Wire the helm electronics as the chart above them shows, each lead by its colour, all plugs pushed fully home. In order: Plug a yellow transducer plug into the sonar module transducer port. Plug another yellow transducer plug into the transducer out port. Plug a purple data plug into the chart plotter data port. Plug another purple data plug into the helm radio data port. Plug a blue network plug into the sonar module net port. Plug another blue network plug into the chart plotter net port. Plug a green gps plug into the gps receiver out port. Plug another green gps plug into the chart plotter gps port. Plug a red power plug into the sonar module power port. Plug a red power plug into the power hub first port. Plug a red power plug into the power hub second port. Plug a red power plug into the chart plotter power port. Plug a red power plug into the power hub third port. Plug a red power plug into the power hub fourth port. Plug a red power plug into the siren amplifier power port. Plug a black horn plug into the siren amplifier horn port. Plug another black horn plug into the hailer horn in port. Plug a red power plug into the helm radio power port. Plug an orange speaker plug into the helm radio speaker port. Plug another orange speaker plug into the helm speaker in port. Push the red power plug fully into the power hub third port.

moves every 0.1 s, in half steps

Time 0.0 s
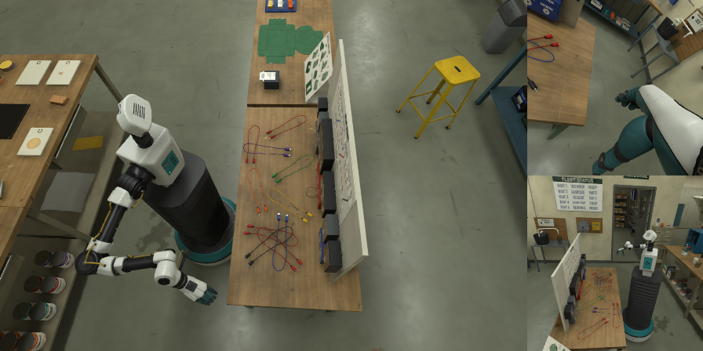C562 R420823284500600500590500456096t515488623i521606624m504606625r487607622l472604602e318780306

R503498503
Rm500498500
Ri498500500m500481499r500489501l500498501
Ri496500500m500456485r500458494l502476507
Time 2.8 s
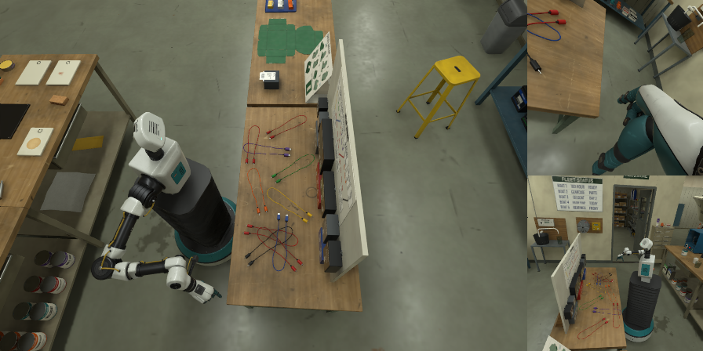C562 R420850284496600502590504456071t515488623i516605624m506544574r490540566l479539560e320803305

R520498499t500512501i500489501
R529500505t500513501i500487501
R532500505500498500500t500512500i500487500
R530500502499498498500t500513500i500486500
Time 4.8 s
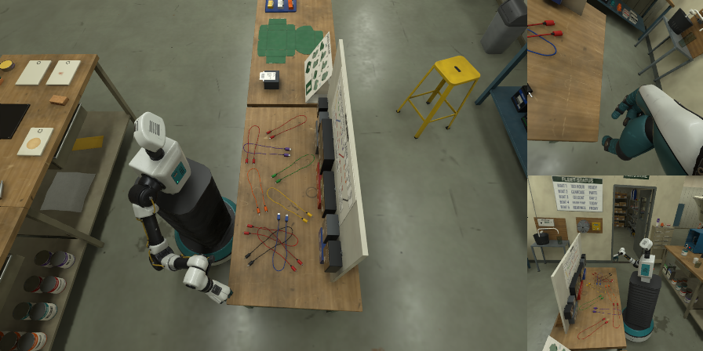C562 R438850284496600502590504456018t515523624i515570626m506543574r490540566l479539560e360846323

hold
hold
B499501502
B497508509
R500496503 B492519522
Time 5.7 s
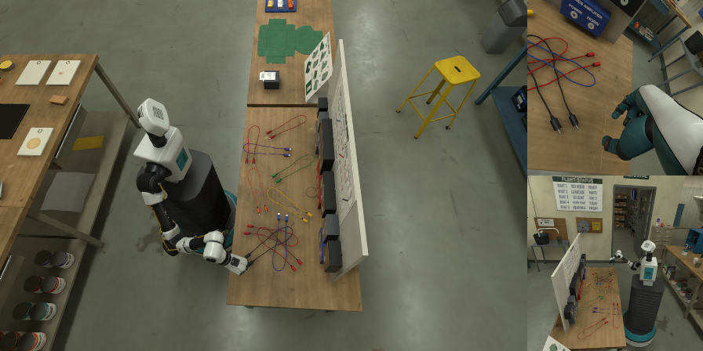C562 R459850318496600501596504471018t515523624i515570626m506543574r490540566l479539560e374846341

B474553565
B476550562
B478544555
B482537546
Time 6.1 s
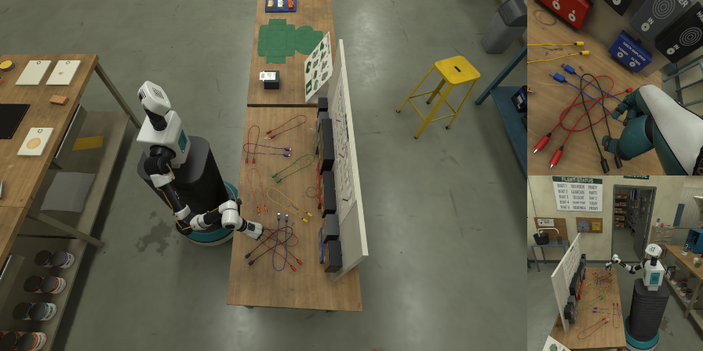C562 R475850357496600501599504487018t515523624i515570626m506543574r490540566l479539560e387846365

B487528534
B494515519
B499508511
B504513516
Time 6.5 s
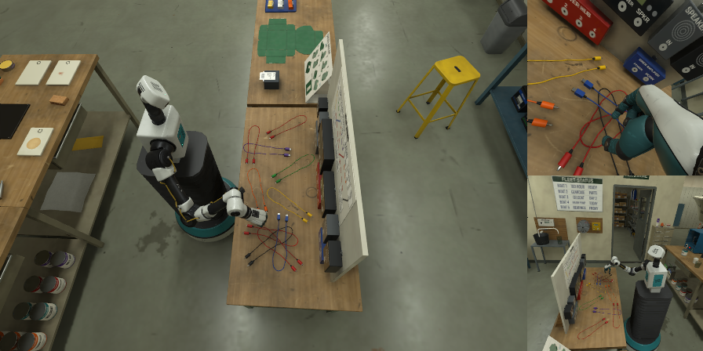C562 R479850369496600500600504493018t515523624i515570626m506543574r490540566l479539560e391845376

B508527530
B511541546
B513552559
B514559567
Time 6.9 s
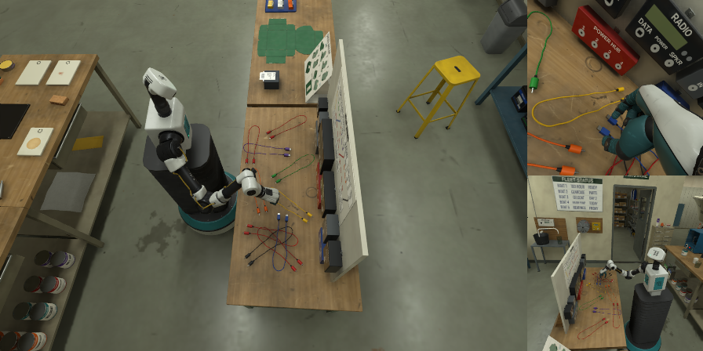C562 R498850405496600500600504507018t515523624i515570626m506543574r490540566l479539560e408846396

B515562570
B514559567
R495498494 B513552560
B510543550
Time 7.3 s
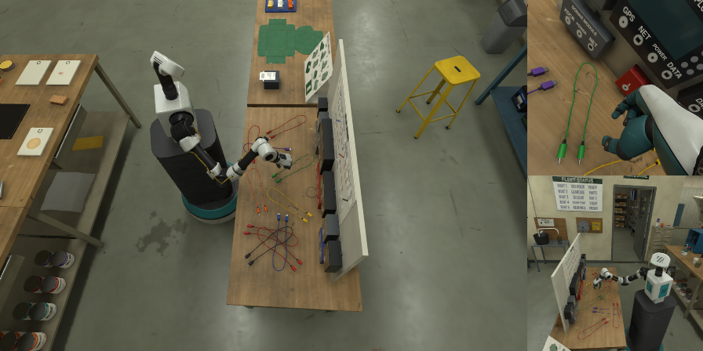C562 R513850449496600499597504523018t515523624i515570626m506543574r490540566l479539560e428846428

B507529534
B504515518
hold
hold
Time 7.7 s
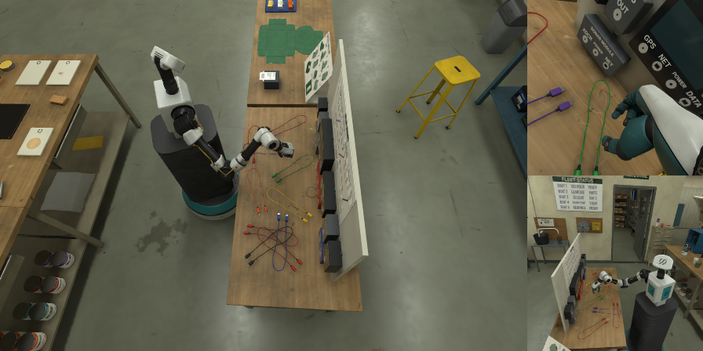C562 R517850466496600499596504529018t515523624i515570626m506543574r490540566l479539560e433845440

hold
hold
hold
hold
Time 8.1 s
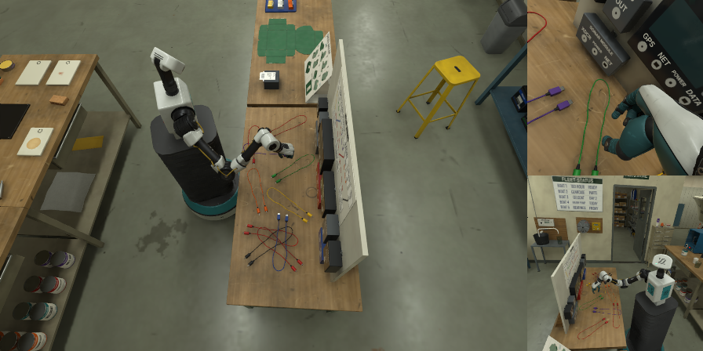C562 R517850466496600499596504529018t515523624i515570626m506543574r490540566l479539560e433846441

hold
hold
hold
hold
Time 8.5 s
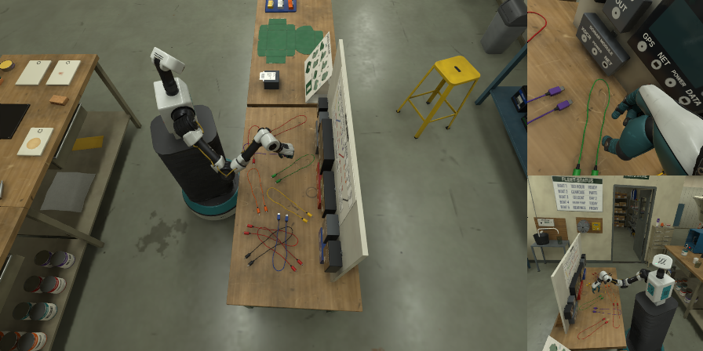C562 R517850466496600499596504529018t515523624i515570626m506543574r490540566l479539560e433846441

R505506468493488498500
R513514430486474496500
R519524395479464493500
R520526384478460492500
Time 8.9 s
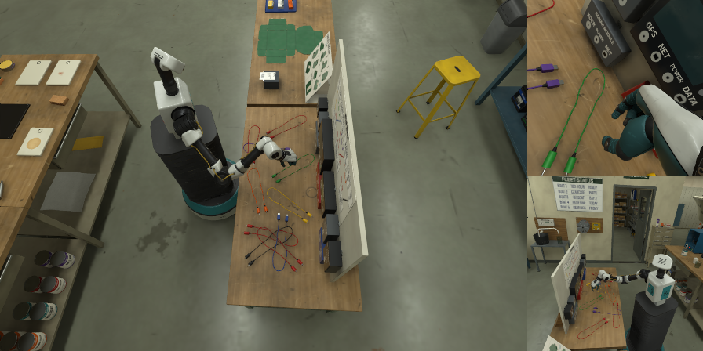C562 R520853454499600490590505542018t515523624i515570626m506543574r490540566l479539560e430840429

R522528380478460489500
R522526380480462488500
R525524380482464487500
R529524379482468484500
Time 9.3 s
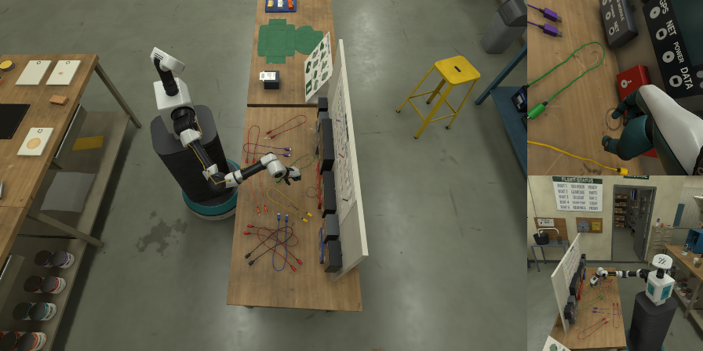C562 R526860426512596477575507566018t515523624i515570626m506543574r490540566l479539560e426828416

R537524380485472481500
R544522385485478478500
R551518395488484476500
R556516407488488476500
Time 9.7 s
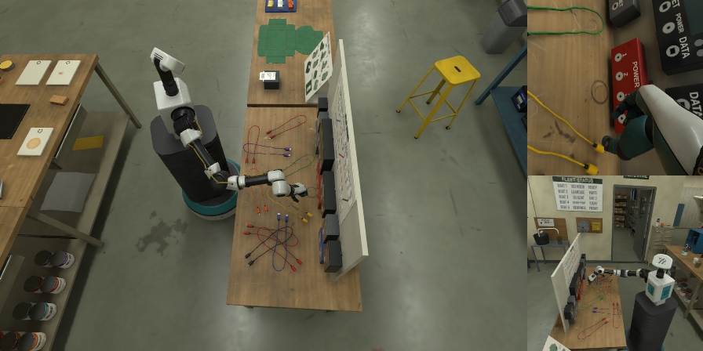C562 R535864405527592472566504575018t515523624i515570626m506543574r490540566l479539560e430824416

R550512424491492479500
R537508447493496485500
R520504474495498491500
hold
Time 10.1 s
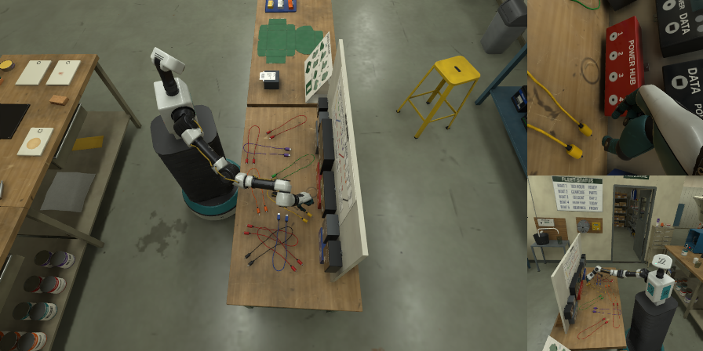C562 R544867392538587469563500577018t515523624i515570626m506543574r490540566l479539560e440821423

R497496503
hold
hold
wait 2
R494494505
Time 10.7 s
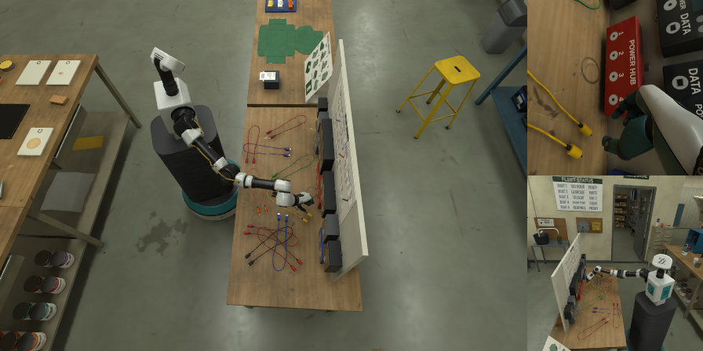C562 R544867392538587469563500578018t515523624i515570626m506543574r490540566l479539560e441821424

hold
hold
hold
R502512499490502488500
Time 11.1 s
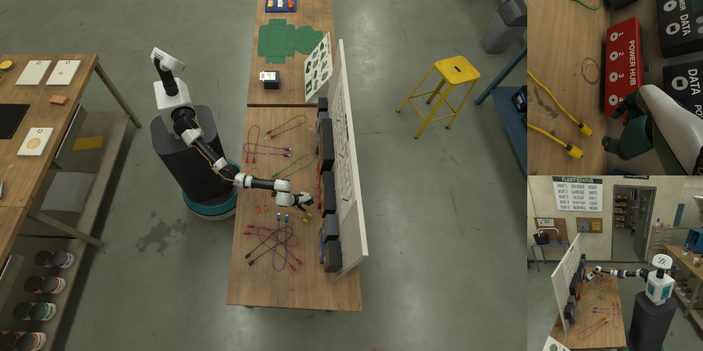C562 R543867392539587469563500578018t515523624i515570626m506543574r490540566l479539560e440822423

R507532497480502475500
R509550495474500467500
R511552494472500466500
R507550497476500473500
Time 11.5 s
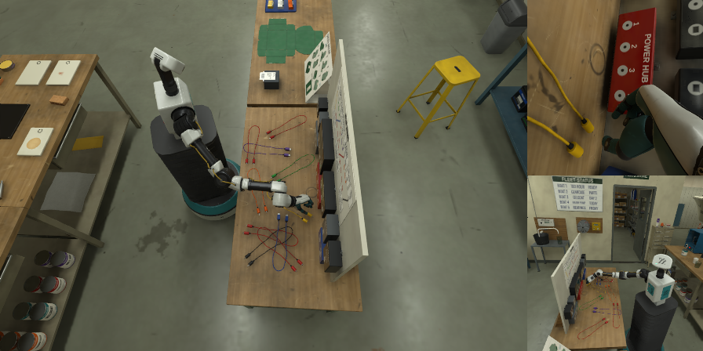C562 R546875391554572456564500577018t515523624i515570626m506543574r490540566l479539560e433829422

R503542497483500483500
R500534500492500491500
R498528501
R497520503
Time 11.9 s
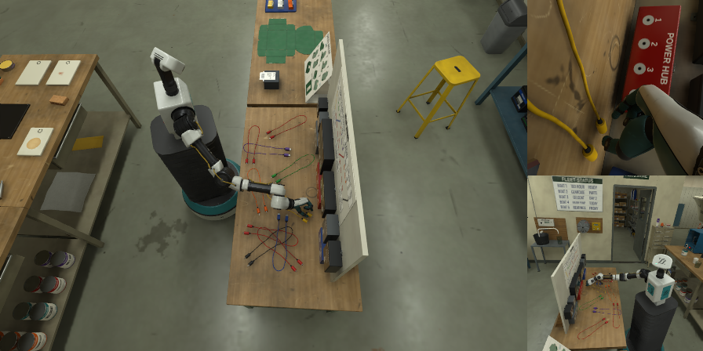C562 R548883390559564451564500577018t515523624i515570626m506543574r490540566l479539560e433833425

R495512504
hold
hold
hold
hold
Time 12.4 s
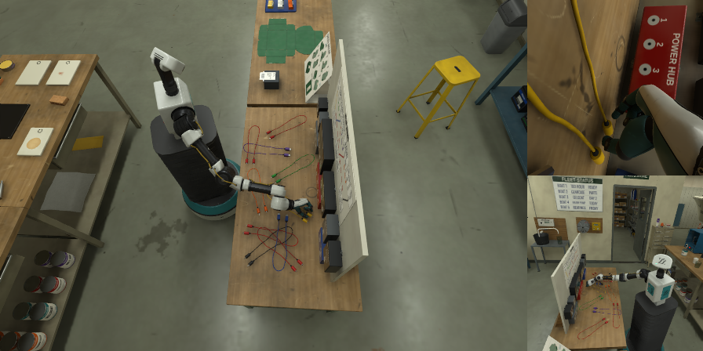C562 R547885390559564451564500577018t515523624i515570626m506543574r490540566l479539560e434833426

hold
hold
R496494501
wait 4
R497498503
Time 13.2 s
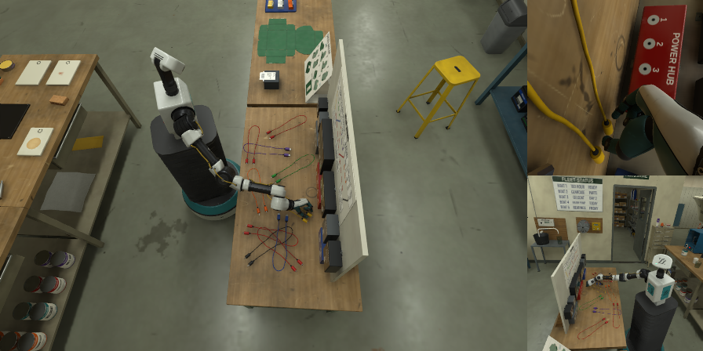C562 R547885389559564451564500577018t515523624i515570626m506543574r490540566l479539560e434833426

R497500503
R495502504
R495500504
R495500504
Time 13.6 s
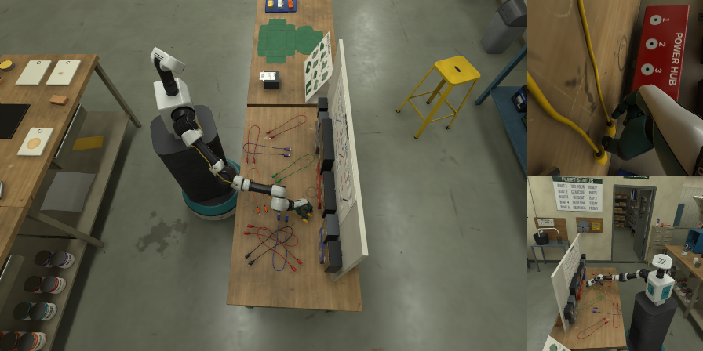C562 R547887390559564451564500577018t515523624i515570626m506543574r490540566l479539560e435833427

R497500503
R497500503
R497500503
R495502504
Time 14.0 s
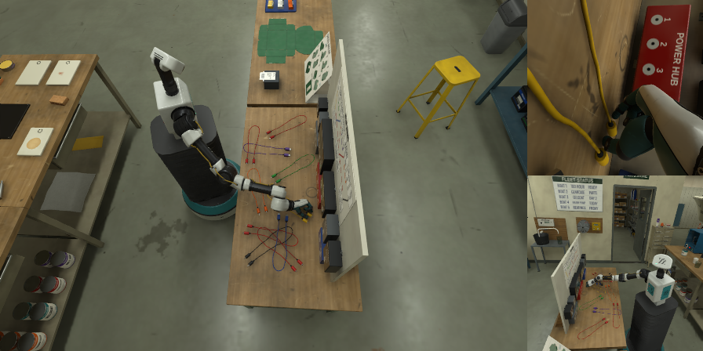C562 R548887390559564451564500577018t514523624i515570625m506543574r490540566l479539560e435833428

R497494503
R497494503t501500500
hold
hold
hold
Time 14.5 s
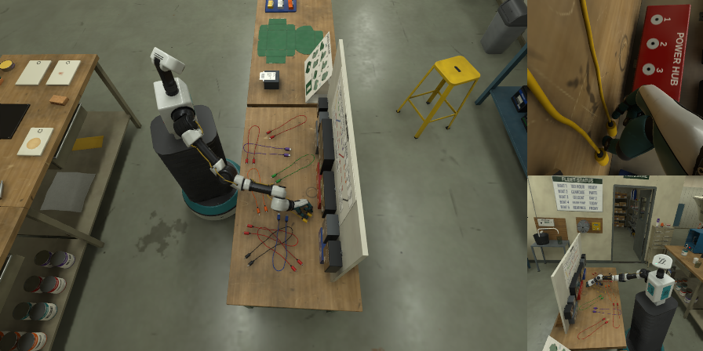C562 R548887390559564451564500577018t515523624i515570625m506543574r490540566l479539560e435833428

hold
Rt501504500i500495500
R495494504t500505500
Ri500494500
R494494502t500504500i500494500
Rt500504500i500494500
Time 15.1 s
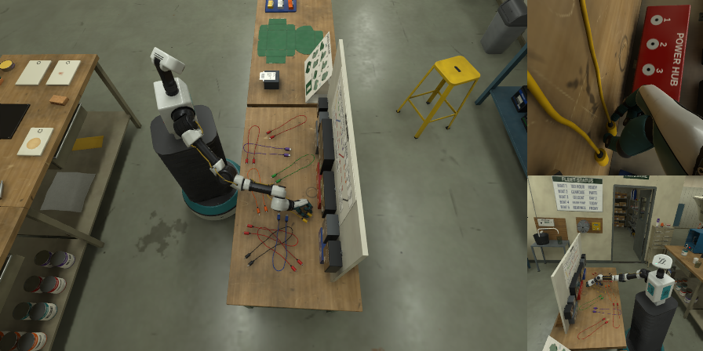C562 R548887390559564451564500577010t515528624i515565626m506543574r490540566l479539560e435833427

Ri501494500
Rt500504500i501493500
Rt500504500i501493500
Rt501505499i501492498
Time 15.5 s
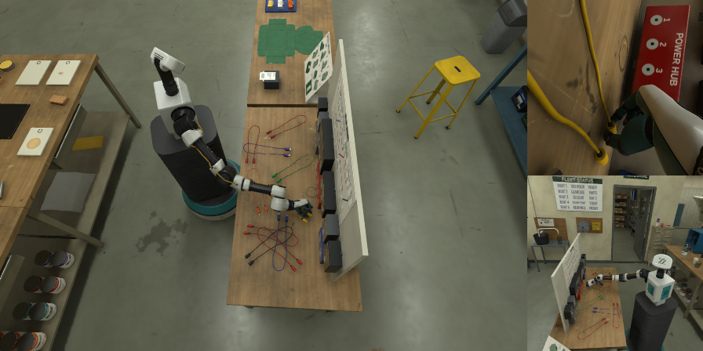C562 R548887390559564451564500577006t515531625i516560627m506543574r490540566l479539560e435833427

Rt502518493i503481491m500500497r500500497l500500498
Rt502523491i504477489l501500497
Rt502517494i503485493m500500497r500500497
Rm500500497r500500497l501501497
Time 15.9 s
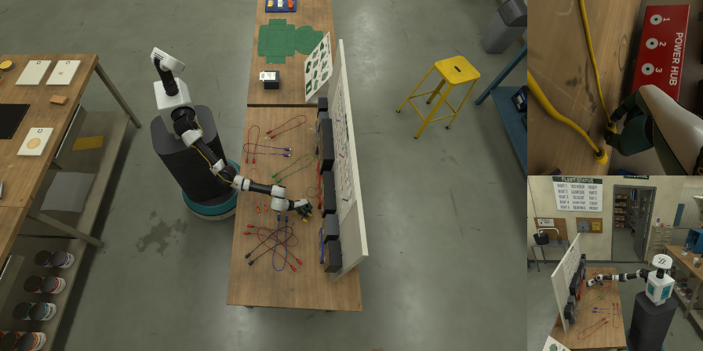C562 R548887389559564451564500577003t515532624i517558626m506544571r490540564l479539557e435833427

Rt503519494i501481492m500500497r500500497
Rt503518494m500500497l500500498
Rt503515495i503484494m500500497r500500497l500500498
Rm500500497l500500498
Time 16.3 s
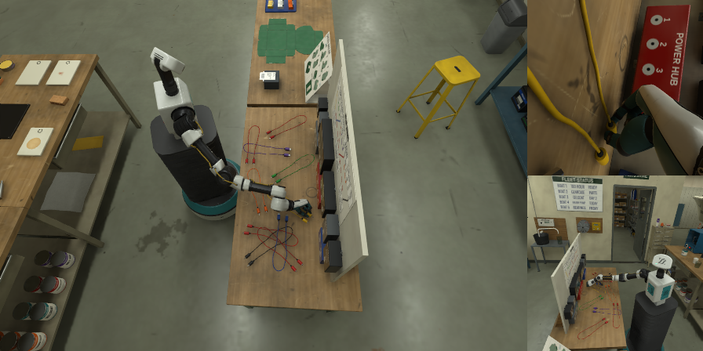C562 R547887390559564451564500577004t515532624i516558625m506544568r490540560l479540554e435833427

Rm500500497r500501497l500501498
Rt502517494i503483493m500500497l500501498
Rt502521492i503479491r500501498l500501498
Rt503524491i503476489m500501498r500501499
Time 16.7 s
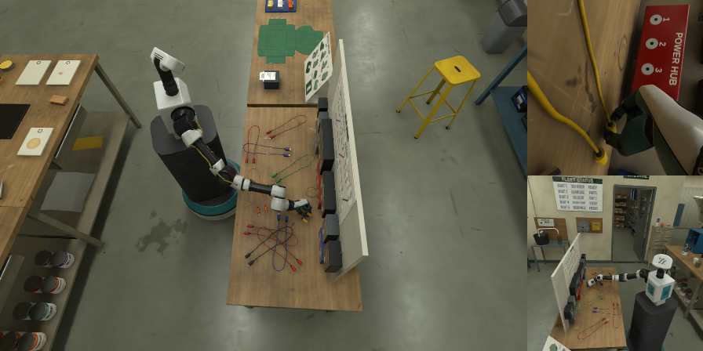C562 R548887389559564451564500577003t515532624i518558626m506544564r490541557l478541552e435833427

Rt504527489i503472487r500501499
Rt505530487i504469484r499501499
Rt506533484i506467482r499501499
Rt504528488i505473486l500501499
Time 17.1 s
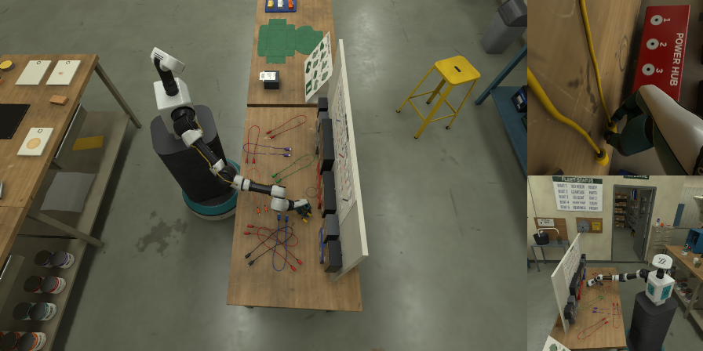C562 R547887390559564451564500577003t515533624i516558625m506545563r490542556l478541551e435833427

Rt503520493i504481492m500501499r500501499
R497488503t502515495i502485494r500501499
R495476504t503518494i502481492
R491456502497496503500t503522492i501477490
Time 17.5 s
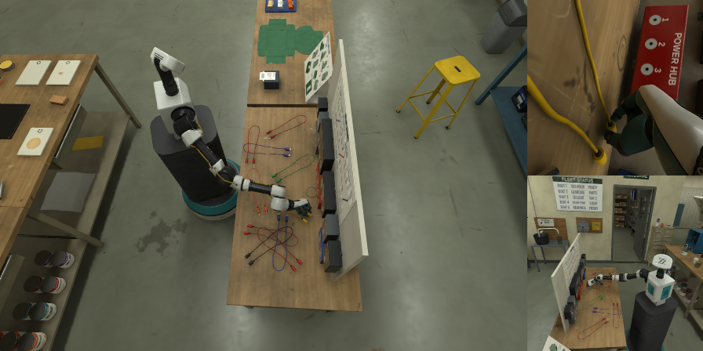C562 R547886390559564451564500577004t515533624i517558626m506546562r490543555l478542550e434833426

R482430499495490507500t503516495i502484494
R466410496490478513500t503515495
R449394494485466523500t503517494i502483493
R443378492478460528500t503521492i504479491m500499501
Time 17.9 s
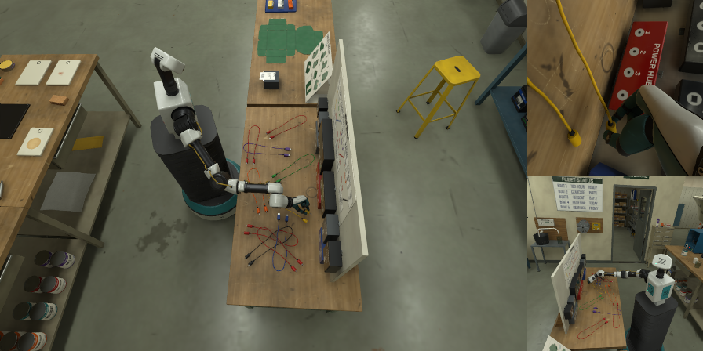C562 R542870389560566455552511584004t517532624i516558625m507546562r490543555l478542550e427826416

R447370494477464529500t502524490i504476489
R461366496478472528500t503527489i505473487
R475364497482482522500t503530487i505470484
R488360497483490514500t504533485i505466481
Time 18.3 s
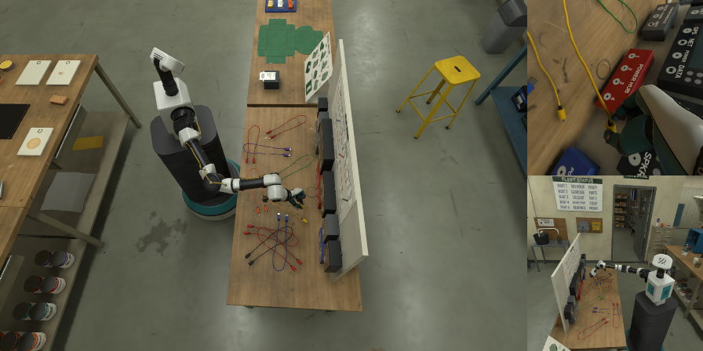C562 R535849388557570456532530590003t516533624i517558626m507545563r490543555l478542550e426811408

R495358497485496507500t504533484
R499360498489500499500i507467482
R500364500491504492500
R499362498492504486500t503530486i506469483
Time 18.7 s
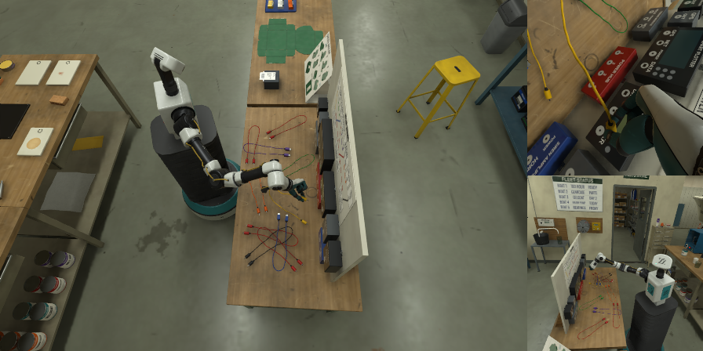C562 R534818386556566451530539587003t516533624i516558625m507545563r490543555l478542550e433806410

R497364500493504482500t503527488i506472486
R496364498494504479500t502519493i504479491m500501499
R494364499496504475500t501514496i503484494
R493364501496502470500
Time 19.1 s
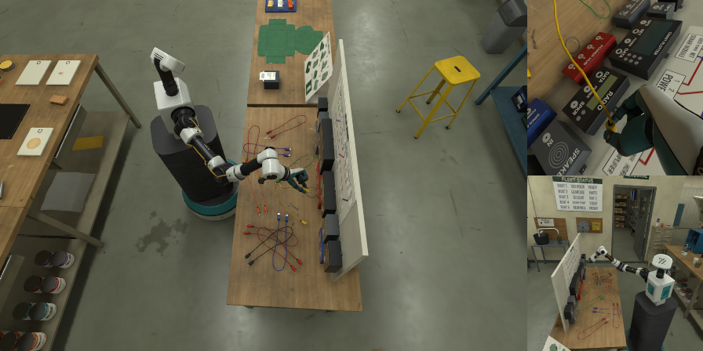C562 R534791386563556447538538585004t516532624i516558625m507545562r490543555l478542550e440801414

R490366500497502467500t501515495
R489370499498500466500
R491374502498500466500
R493384501498500466500
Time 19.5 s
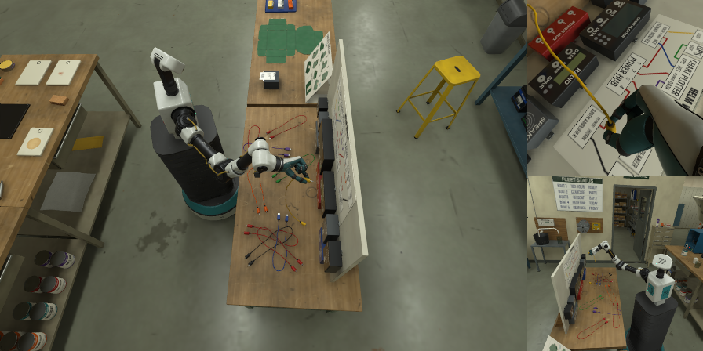C562 R533765385574540446546529584005t516532624i517558626m507546562r490543555l478542550e442794415

R494392502498500466500t501517494i501483493m500499501
R493400501498500466500t501516495i501484494
R494402502498500466500
R494404502499500467500i503485494
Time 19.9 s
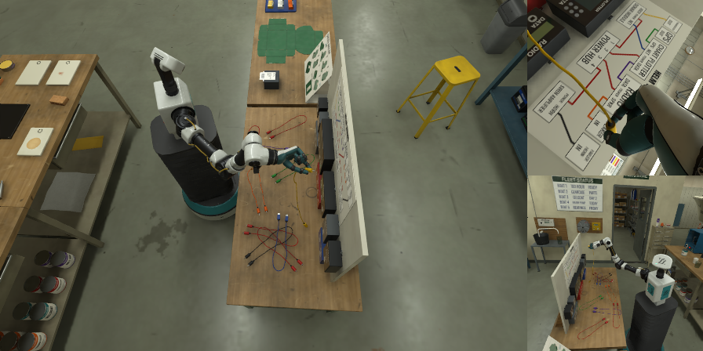C562 R533744385581521446551519584004t516532624i516558625m507545563r490543555l478542550e445790417

R494402502499500467500
R494402502498500466500
R493404503498500466500
R494414502499500467500t502519493i503481492
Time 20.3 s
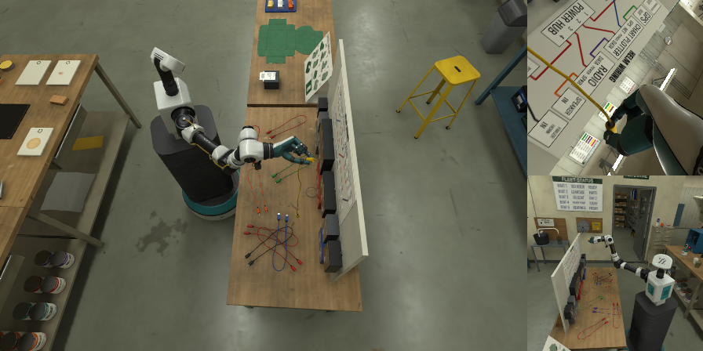C562 R533727385584504446554509584004t516532624i517558625m507545563r490543555l478542550e449784421

R495434504500502474500t502516495i502484494
R497456503499502483500
R497478503
hold
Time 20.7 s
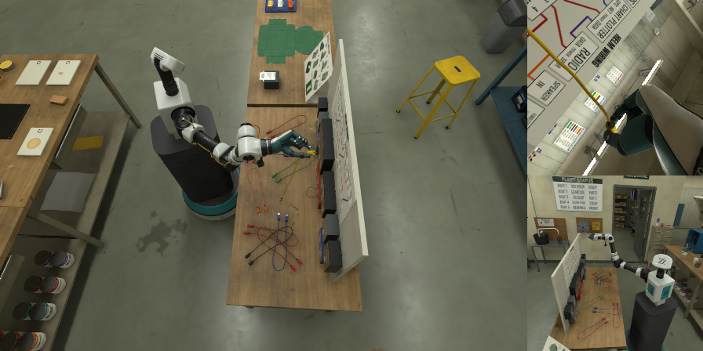C562 R532715385583491445555500583004t516532624i517558625m507545563r490543555l478542550e450782423

hold
hold
hold
R495498504
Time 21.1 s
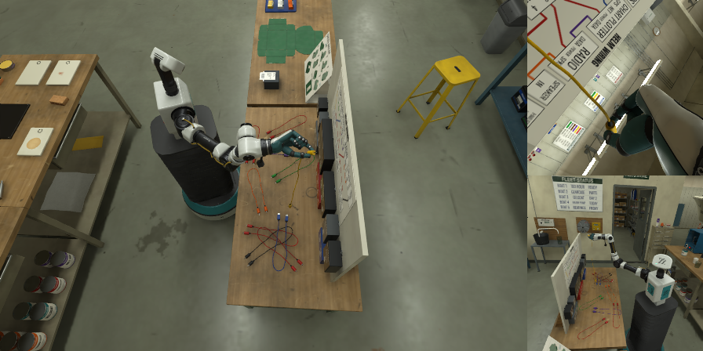C562 R532715385583491445555500583004t516532624i516558625m507545563r490543555l478542550e450782423

hold
hold
hold
hold
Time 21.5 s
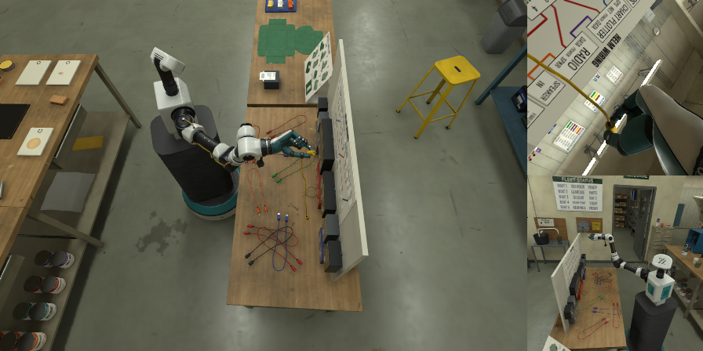C562 R532715385583491445555500583004t516532624i516558625m507545563r490543555l478542550e450782423

hold
hold
hold
hold
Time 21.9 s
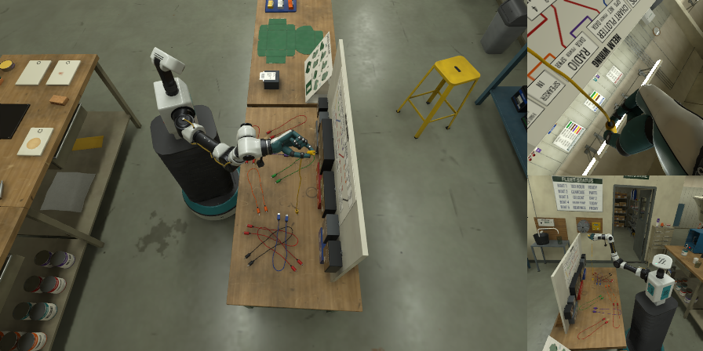C562 R532715385583491445555500583004t516532624i516558625m507545563r490543555l478542550e450782423

hold
hold
hold
hold
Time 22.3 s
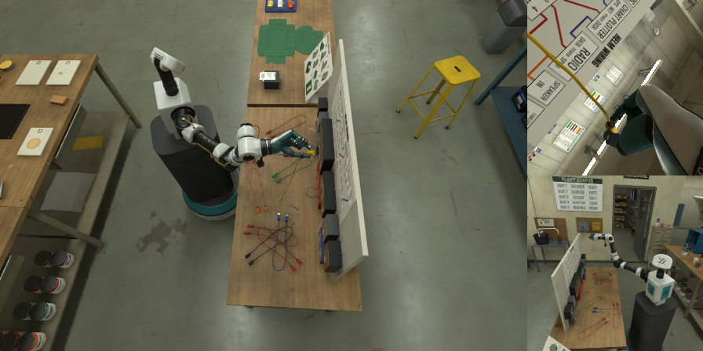C562 R532715385583491445555500583004t516532624i516558625m507545563r490543555l478542550e450782423

hold
hold
hold
hold
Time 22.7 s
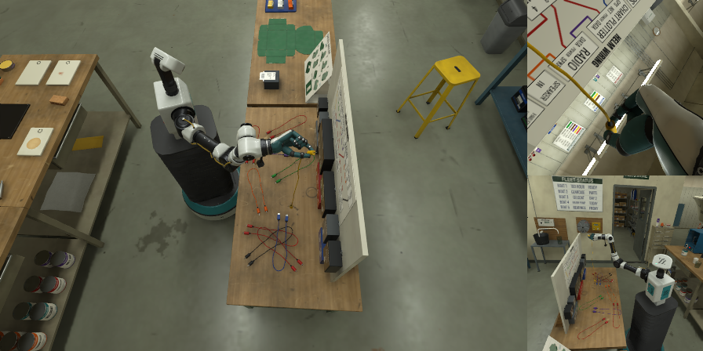C562 R532715385583491445555500583004t516532624i516558625m507545563r490543555l478542550e450782423

hold
hold
hold
hold
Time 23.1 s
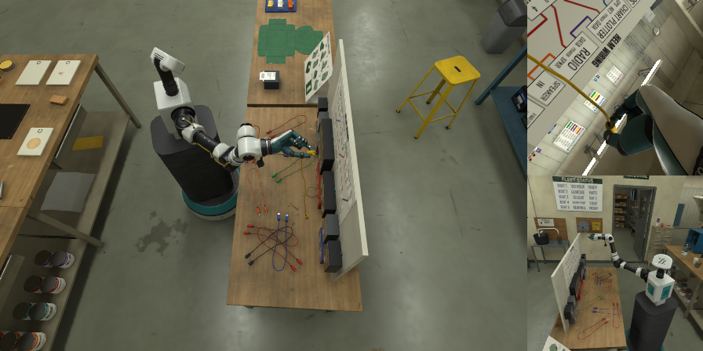C562 R532715385583491445555500583004t516532624i516558625m507545563r490543555l478542550e450782423

hold
hold
hold
hold
